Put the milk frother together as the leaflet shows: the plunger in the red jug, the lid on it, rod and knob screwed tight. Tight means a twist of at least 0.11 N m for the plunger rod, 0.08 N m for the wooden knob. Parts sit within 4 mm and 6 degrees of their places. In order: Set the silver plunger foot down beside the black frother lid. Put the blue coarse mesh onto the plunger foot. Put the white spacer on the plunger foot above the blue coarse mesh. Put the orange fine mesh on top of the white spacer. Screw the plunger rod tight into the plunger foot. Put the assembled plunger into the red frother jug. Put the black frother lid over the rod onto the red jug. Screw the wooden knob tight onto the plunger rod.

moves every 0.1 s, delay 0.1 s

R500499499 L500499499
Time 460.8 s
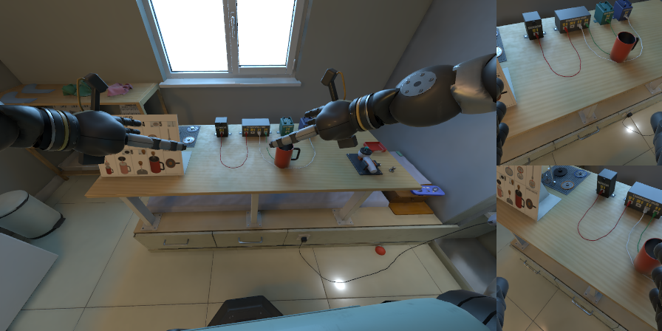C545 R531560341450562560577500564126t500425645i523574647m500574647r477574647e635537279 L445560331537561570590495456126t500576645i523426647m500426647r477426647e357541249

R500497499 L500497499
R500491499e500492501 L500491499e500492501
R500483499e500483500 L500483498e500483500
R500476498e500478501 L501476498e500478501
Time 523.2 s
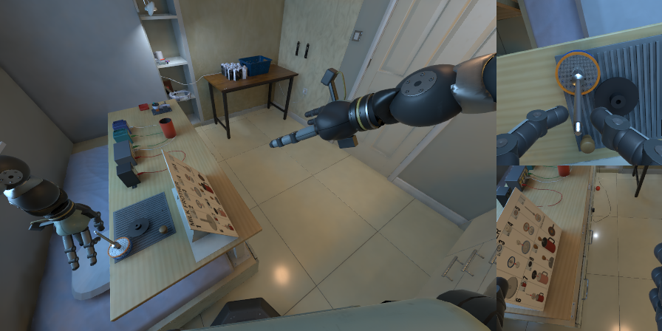C545 R531560341450562560577500564126t500425645i523574647m500574647r477574647e635537279 L371643309500600500464500593019t500519645i523398630m500482646r477400632e355551242

L501499499500448499500i500497497e500499500
L500499499500447499500i500497498r500496496
L500499499500447500500r500497498
L501499499500449500500i500497498
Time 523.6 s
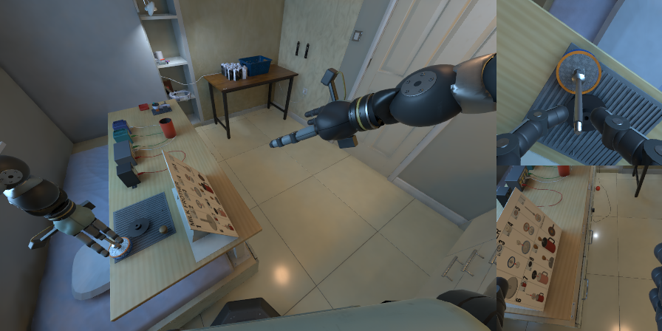C545 R531560341450562560577500564126t500425645i523574647m500574647r477574647e635537279 L371643309501600500409501541019t500519645i523400631m500483647r477401633e355551241

L501499499500448500500r500496497e500498501
L501499499500448500500
L501499499500448500500r500499499
L500500499500449500500
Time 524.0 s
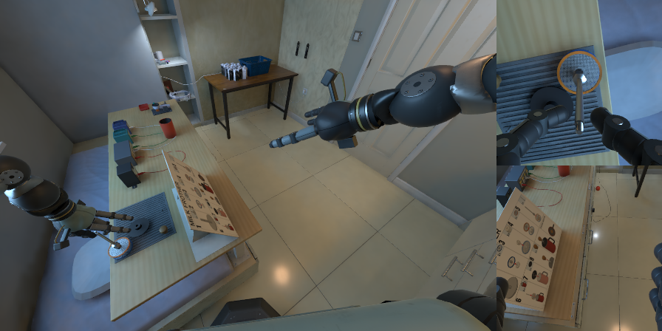C545 R531560341450562560577500564126t500425645i523574647m500574647r477574647e635537279 L372644309500600500407500464019t500519645i523398630m500483647r477398629e355551242

L500499500501448500500
L501499499501448499500r500498498
L501499498500449499500e501498501
L501499499500448500500
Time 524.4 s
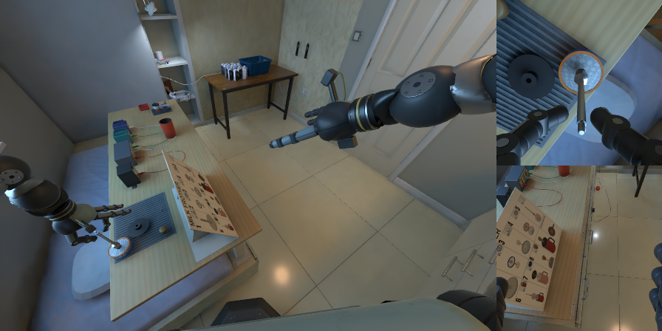C545 R531560341450562560577500564126t500425645i523574647m500574647r477574647e635537279 L371644309500600500459500409019t500519645i523398630m500483647r477399631e355552241

L501498500500447500500
L501499499500448500500
L500499499500448500500
L500499499501452500500
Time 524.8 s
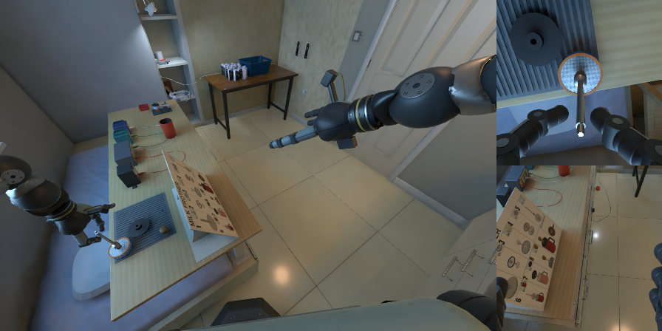C545 R531561341450562560577500564126t500425645i523574647m500574647r477574647e635537279 L371644309500600500536500407019t500519645i523398630m500483647r477399631e355552242

L501499499501471500500
L501499499500490500500
hold
hold
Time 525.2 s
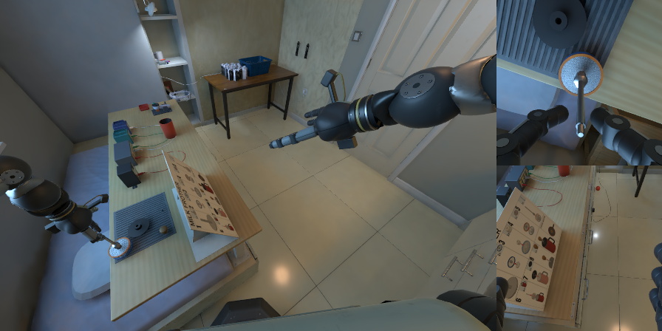C545 R531561341450562560577500564126t500425645i523574647m500574647r477574647e635537279 L371644309499600500574500433019t500519645i523398630m500483647r477399631e355553242

Lt500498500m500503500r500498498
L500500498500501499500t500495500m500506500
Lt500495500
Lt500495500m500506500
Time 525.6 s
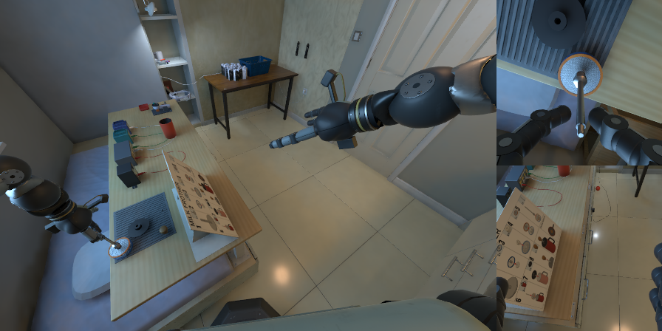C545 R531561341450562560577500564126t500425645i523574647m500574647r477574647e635537279 L371644309500600500573500432013t500517645i523398630m500486647r477400631e355553242

L501499499t500495500m500506500
L501499499500501500500t500495500m500506500
Lt500499500m500502499
Lt500494497i500501500m500510495r500499499
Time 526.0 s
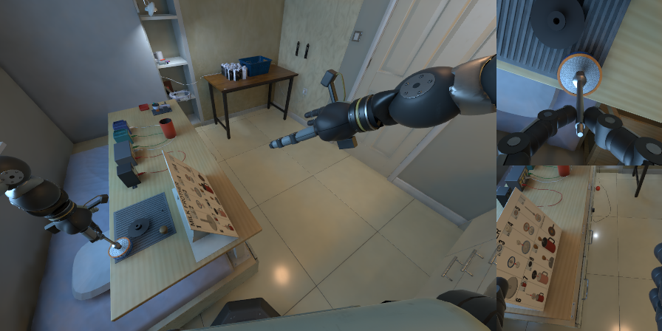C545 R531561341450562560577500564126t500425645i523574647m500574647r477574647e635537279 L371644309500600500573499431005t500513645i523398630m500490648r477400631e355553241

Lt500489494i500503503m500518490r500502501
Lt500485493i500506505m500523488r500505504
Lt500486493i500506505r500506505
Li500507505r500504503
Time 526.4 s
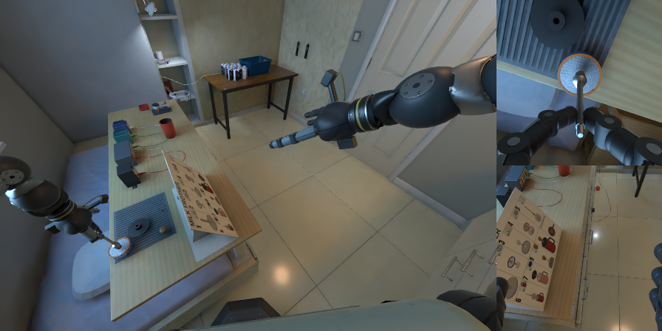C545 R531561341450562560577500564126t500425645i523574647m500574647r477574647e635537279 L371644309500600500573499431002t500512644i523403634m500492646r477406636e355553241

Lr500503502
Li500504503r500503502
Li500505503
L501499499r500503502
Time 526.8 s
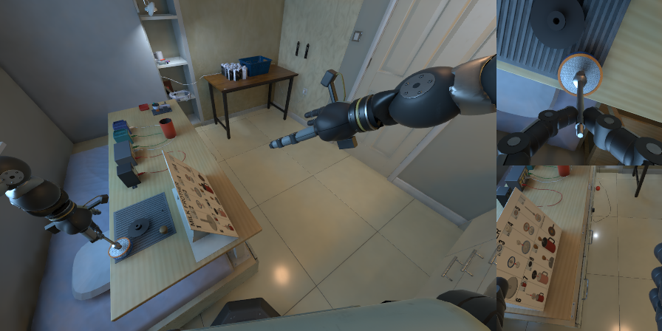C545 R531561341450562560577500564126t500425645i523574647m500574647r477574647e635537279 L371644309500600500573499431002t500512644i523410639m500492646r477410639e355553241

L501500499500501500500
L501501499500513500500i500503501
L501501499500534500500i500503502e501497502
L500500500500549500500i500504502
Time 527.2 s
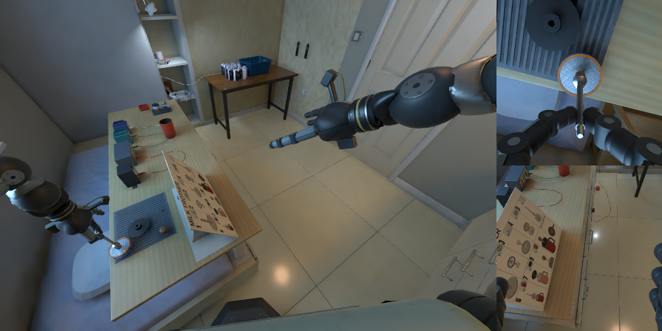C545 R531561341450562560577500564126t500425645i523574647m500574647r477574647e635537279 L371644309500600500562499421002t500512644i523415642m500492646r477412641e355553242

L500500500500555501500
L501501499500556501500
L501500499500556500500i500502501
Re500500500 L501500499500555500500e501496502
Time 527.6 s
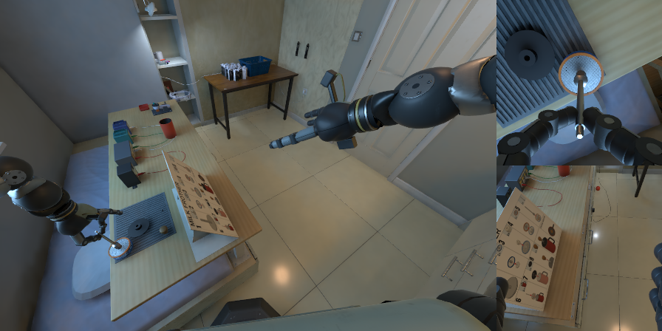C545 R531561341450562560577500564126t500425645i523574647m500574647r477574647e635537279 L372645309500600500485500401002t500512644i523419644m500492646r477413641e355552242

L501500499500556500500
L501500499500555501500
L501501499500555501500
L501500499500555500500
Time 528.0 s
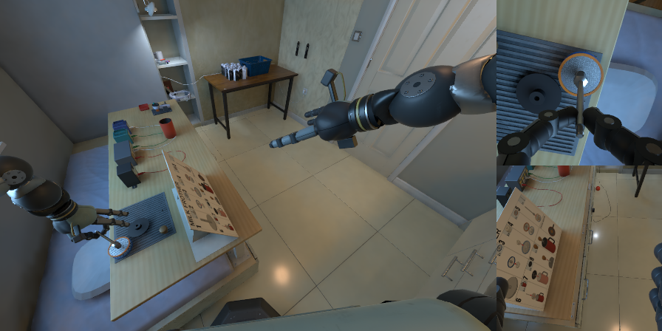C545 R531560341450562560577500564126t500425645i523574647m500574647r477574647e635536279 L372644310500600500417500445002t500512644i523420645m500492646r477413641e355551242

L501500498500556500500
L501501498500556501500e501497501
L501501498500555501500
L500500498500555501500
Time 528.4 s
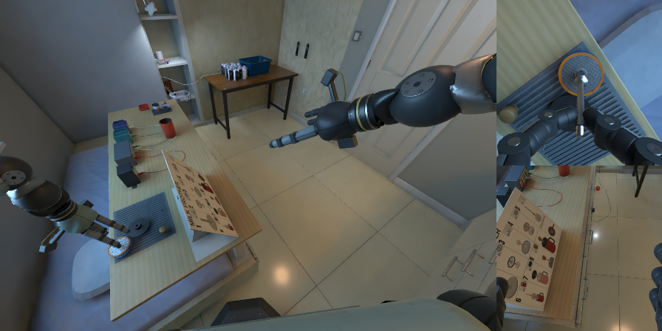C545 R531560341450562560577500564126t500425645i523574647m500574647r477574647e635536279 L372644309500600500403500526002t500511644i523420645m500492646r477413641e355551242

L500501498500555501500
L500501498500555501500
L500500498500555500500
L500500498500555500500e501496501
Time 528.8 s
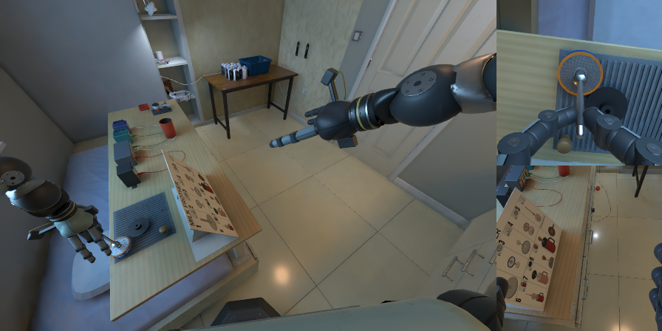C545 R531560341450562560577500564126t500425645i523574647m500574647r477574647e635536279 L372644309500600500454500589002t500512644i523420645m500492646r477413641e355551242

L500501499500555501500
L501501499500556501500
L500500498500556501500
L500500498500555500500
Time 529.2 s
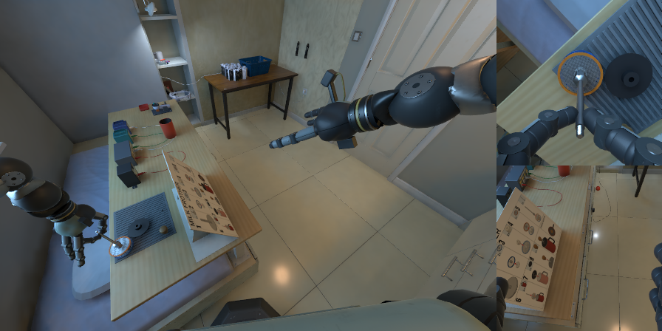C545 R531561341450562560577500564126t500425645i523574647m500574647r477574647e635537279 L372644309500600500535500594002t500512644i523420645m500492646r477413641e355550242

L500501499500555500500
L500501499500556500500
L500500499500556501500e501497502
L500500499500543501500
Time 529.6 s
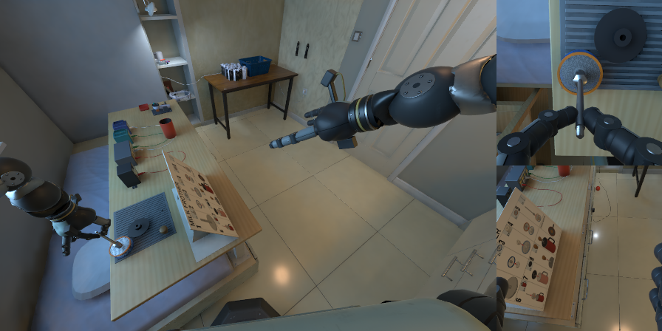C545 R531560341450562560577500564126t500425645i523574647m500574647r477574647e635537279 L372644309500600500593500537002t500511644i523420645m500492646r477413641e355551242

L500501499500520500500
hold
L500500498500501500500
hold
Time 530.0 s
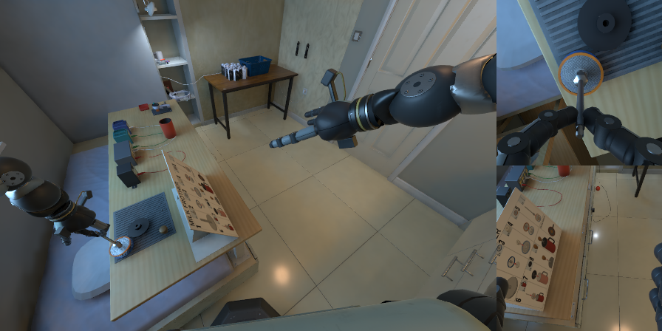C545 R531560341450562560577500564126t500425645i523574647m500574647r477574647e635536279 L371644309500600500600500509002t500511644i523420645m500492646r477413641e355550242

hold
L500499500t500493497m500511495
L500498500500498499500t500501500m500501500
Lm500499500
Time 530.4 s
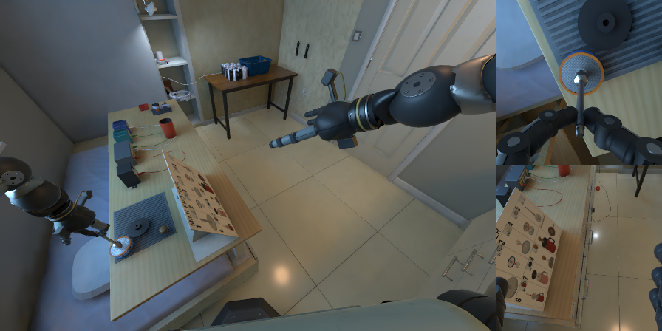C545 R531560341450562560577500564126t500425645i523574647m500574647r477574647e635536279 L371644309500600500600500509003t500512644i523420645m500491646r477413641e355550242

L501498499500496500500
L501498499500478500500t500500499m500499500
L501499499501459500500t500501500
L501499499501450500500t500505500i500499499m500495499r500499499
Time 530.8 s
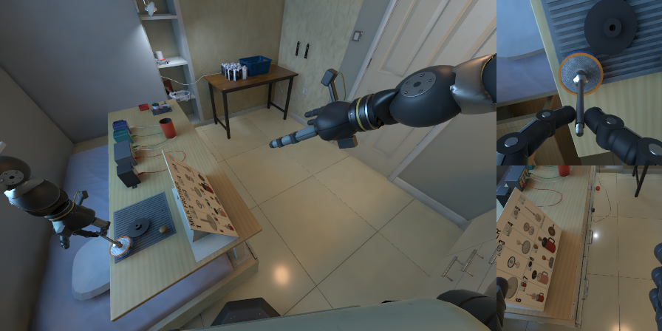C545 R531560341450562560577500564126t500425645i523574647m500574647r477574647e635536278 L371644309500600500595500532006t500514644i523420645m500489647r477413641e355550242

L501499499500449500500t500508500i500488493m500493499r500492494e500498501
L500499499500449500500i500484490m500494500r500491494
L501499499500449500500t500504500i500485490r500489492
L501500498500449499500t500500501i500488491r500492493
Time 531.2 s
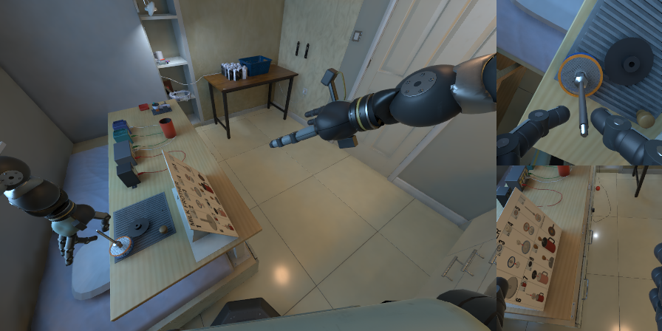C545 R531560341450562560577500564126t500425645i523574647m500574647r477574647e635536279 L372644309500600500546500589019t500520644i523408638m500483646r477405636e355550241

L501499499500448499500r500494495
L501499499500448500500t500498500i500495496r500496497e501498503
L501499499500449500500
L501499500500449500500t500499500
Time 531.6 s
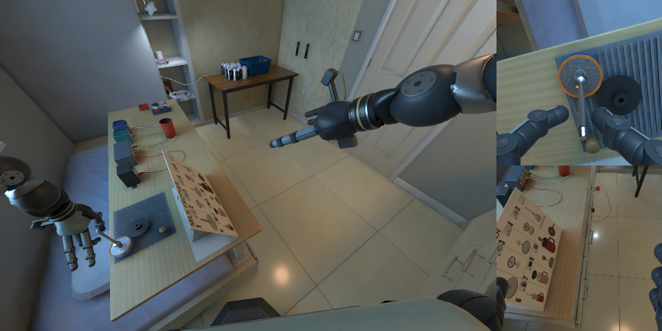C545 R531560341450562560577500564126t500425645i523574647m500574647r477574647e635536279 L372644309500600500470500595019t500520645i523399630m500483647r477400631e355550242

L501499499500448500500i500499499
L501499499500448500500
L500499499500449499500e501498502
L500499500500448499500
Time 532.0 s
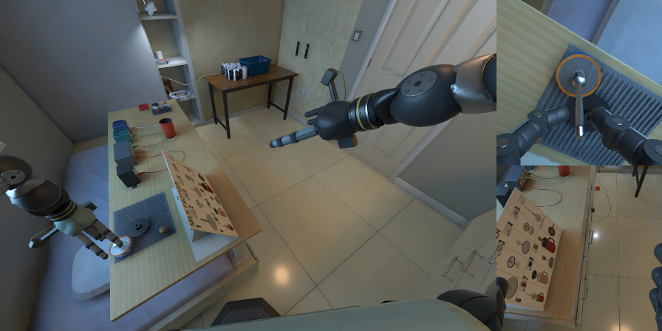C545 R531560341450562560577500564126t500425645i523574647m500574647r477574647e635536278 L372644309500600500411500546018t500519645i523398629m500483647r477399631e355551242

L501499500500448500500
L501500499500448500500
L501499500500449500500
L500499499500449500500
